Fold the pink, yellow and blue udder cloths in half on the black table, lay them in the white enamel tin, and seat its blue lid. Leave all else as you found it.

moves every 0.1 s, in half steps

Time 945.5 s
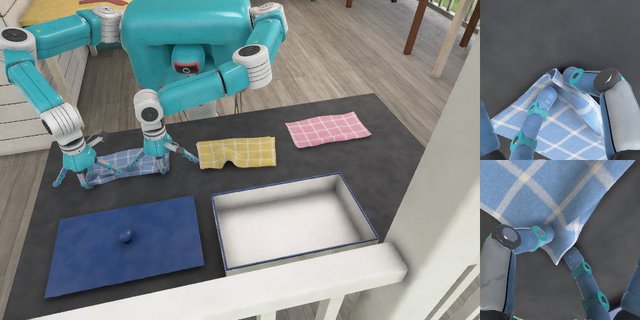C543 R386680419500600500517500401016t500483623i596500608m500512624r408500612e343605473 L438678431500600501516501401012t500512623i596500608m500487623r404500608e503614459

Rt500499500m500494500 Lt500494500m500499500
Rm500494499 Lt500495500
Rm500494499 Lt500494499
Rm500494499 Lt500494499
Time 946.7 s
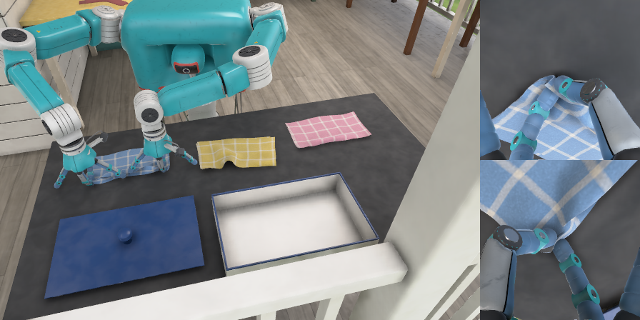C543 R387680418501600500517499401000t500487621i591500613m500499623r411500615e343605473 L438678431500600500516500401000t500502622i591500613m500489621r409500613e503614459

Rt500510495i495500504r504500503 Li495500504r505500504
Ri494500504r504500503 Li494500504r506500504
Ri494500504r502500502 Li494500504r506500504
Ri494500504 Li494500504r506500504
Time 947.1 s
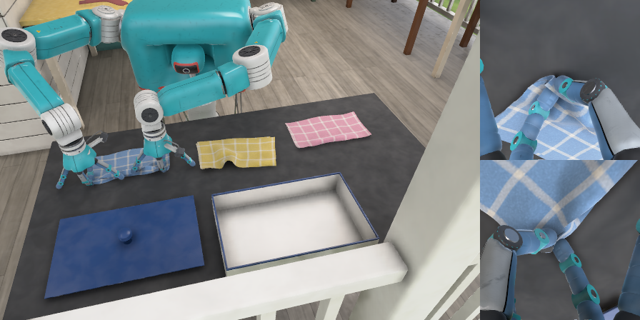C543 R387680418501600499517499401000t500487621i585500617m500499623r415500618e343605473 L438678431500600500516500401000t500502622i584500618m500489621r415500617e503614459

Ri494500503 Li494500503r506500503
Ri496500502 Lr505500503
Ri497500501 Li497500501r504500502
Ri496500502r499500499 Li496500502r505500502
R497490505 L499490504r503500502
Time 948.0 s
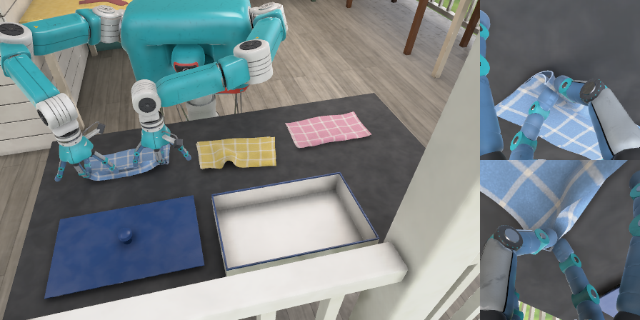C543 R386672420500600500517500401000t500487621i575500622m500499623r420500620e342602474 L438671432500600500516500401000t500502623i576500622m500489621r425500622e503611459

R499484502
hold
R500496502
R501494504 L499494502
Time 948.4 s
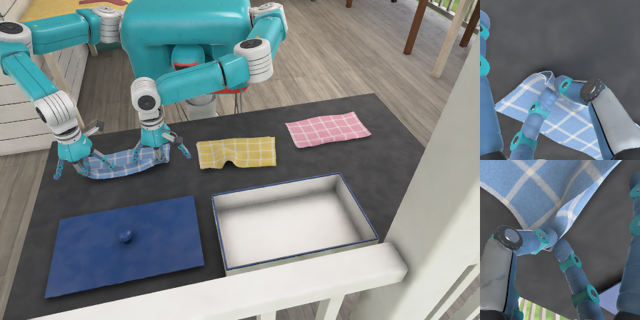C543 R386671420500600500517500401000t500487621i575500622m500499623r420500620e341601474 L438670432500600500516500401000t500502623i576500622m500489621r425500621e504610459

R498472511 L498472509
R496442519 L495442520
R494418526e485458522 L494418528
R493408531e486450526 L493408531500498500500
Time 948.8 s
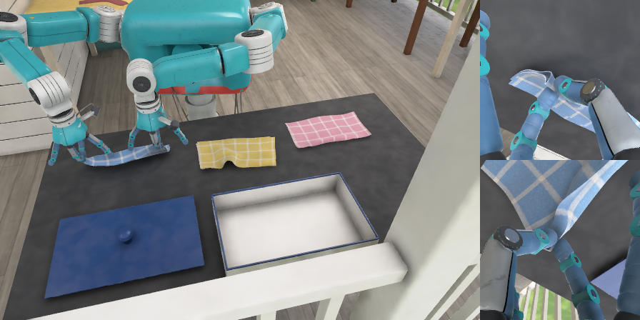C543 R385659424500600500516500401000t500487621i575500622m500499623r420500620e339595477 L437657436500600500516500401000t500502623i576500622m500489621r425500621e504604459

R497402530e490452525 L498402525500500500500
R503400528500502500500e497454521 L503400520500502500500
R527420537498514500500 L531420511498514500500
R559446549496526501500 L565448499496526501500
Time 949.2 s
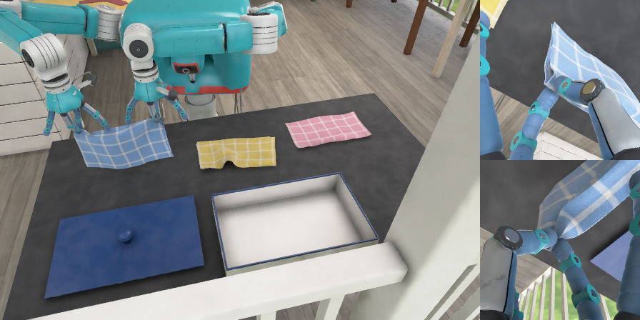C543 R389641431500600498509498400000t500487621i575500622m500499623r420500620e337585483 L441639439500600499509499400000t500502623i576500622m500489621r425500621e507593461

R579474555496532501500 L586474491494534499500
R583490554496536501500 L592490488494536499500
R571496549496532499500 L580496489496532499500
R561498541496526499500 L566498492496526499500
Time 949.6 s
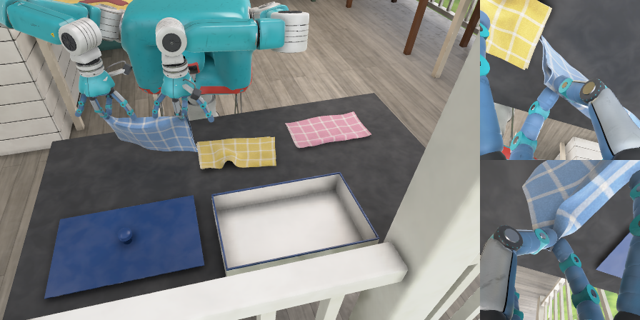C543 R405638441499600495486495401000t500487621i575500622m500499623r420500620e343580481 L459637437499600495485495401000t500502623i576500622m500489621r425500621e525592461

R537498526498516499500 L540498496498516499500
L514498499
R500498502500502500500
hold
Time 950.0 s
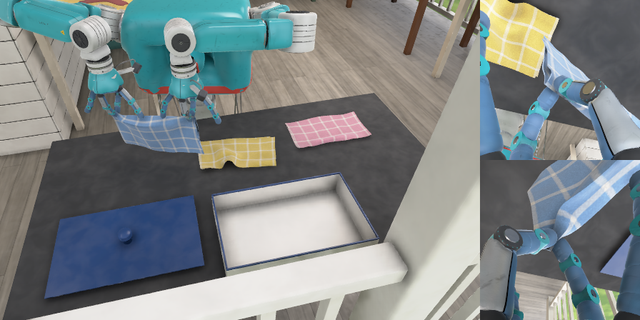C543 R408639443499600494480494402000t500487621i575500622m500499623r420500620e346579481 L462637436499600494480494402000t500502623i576500622m500489621r425500621e530592461

R500496502
L500496502
hold
hold
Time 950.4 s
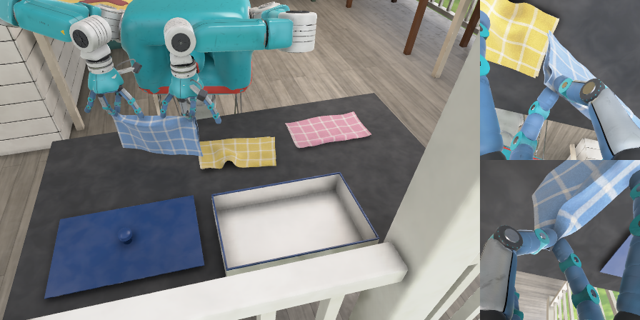C543 R408638443499600494480494402000t500487621i575500622m500499623r420500620e346579481 L462637436499600494480494402000t500502623i576500622m500489621r425500621e530592461

hold
hold
hold
hold
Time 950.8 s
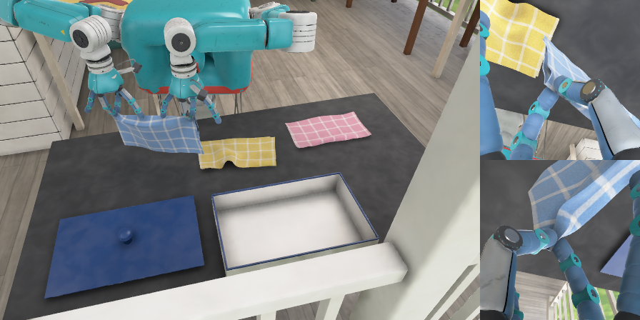C543 R408638443499600494480494402000t500487621i575500622m500499623r420500620e346579481 L462637436499600494480494402000t500502623i576500622m500489621r425500621e530592461

hold
hold
hold
B497500507
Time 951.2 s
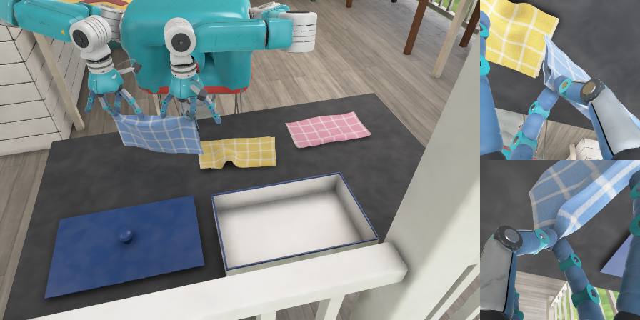C543 R408639443499600494480494402000t500487621i575500622m500499623r420500620e346579481 L462637436499600494480494402000t500502623i576500622m500489621r425500621e530592461

B491500518
L499496504498500500500 B485500532
L501494506 B480500544
R502498501 B476501556
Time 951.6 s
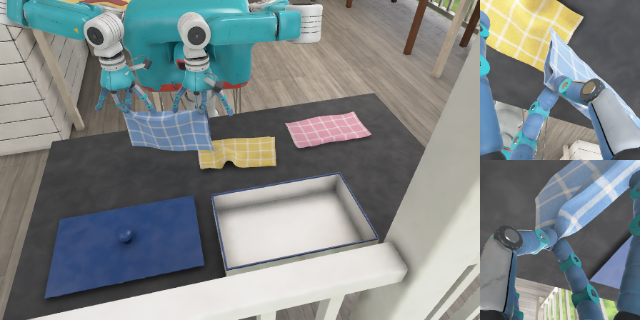C543 R417638447499600494489494401000t500487621i575500622m500499623r420500620e350579479 L471637445500600493489493401000t500502623i576500622m500489621r425500621e536592473

L502498501 B472502567
B469503579
R500496502 L501496504 B466504590
R502496501 L502496501500498500500 B465505599
